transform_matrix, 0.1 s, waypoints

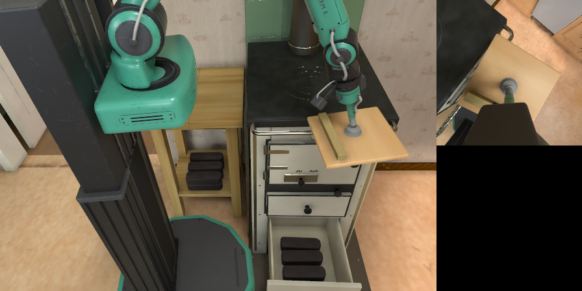R 552 21 902, 31 5 -95, 56 -82 14, 0. Camera 213 -630 1493, -3 74 -68, 100 -3 -8
matrix: 0.768 0.559 0.312 0.552 0.574 -0.817 0.052 0.021 0.284 0.139 -0.949 0.902; gripper: 0.000

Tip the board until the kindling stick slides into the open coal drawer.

matrix: 0.812 0.485 0.325 0.548 0.506 -0.862 0.022 -0.024 0.291 0.147 -0.946 0.893
